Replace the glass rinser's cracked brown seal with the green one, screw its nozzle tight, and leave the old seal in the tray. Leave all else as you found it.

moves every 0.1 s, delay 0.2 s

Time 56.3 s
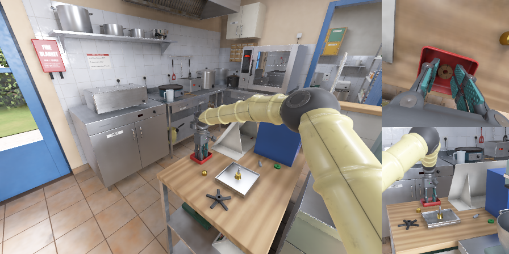C525 R516632436500600500431500428038e573530339

hold
R500491500
R500482500
R502469499
R505462496500501500500
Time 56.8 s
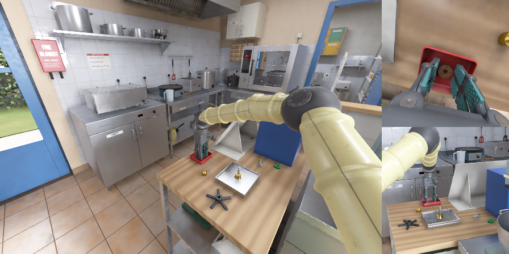C525 R516628436500600500431500428038e573528338

R513466490500506500500
R522477483500512500500e519477484
R530486479500516500500e526477481
R534490476500518501500
R535492474500518501500
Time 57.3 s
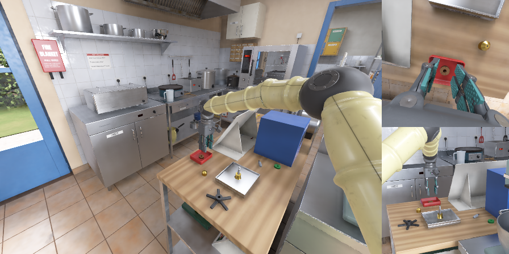C525 R524613429500600501421501439038e580516330

R535492474500518501500
R535493476501518500500
R536493478501518500505e523480476
R536494479501518500500
R538496482501518501500
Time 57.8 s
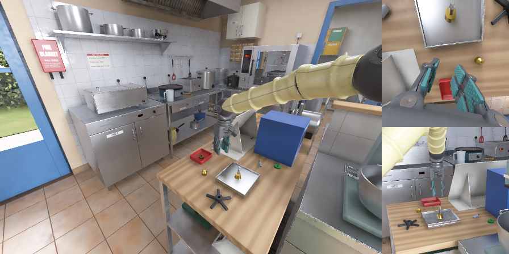C525 R546609415499600503404500472043e594503316

R538497485501518501500
R539498487501519500500
R540500491501518499500e513491484
R540501493501518499500e514494486
R542502496501518500500
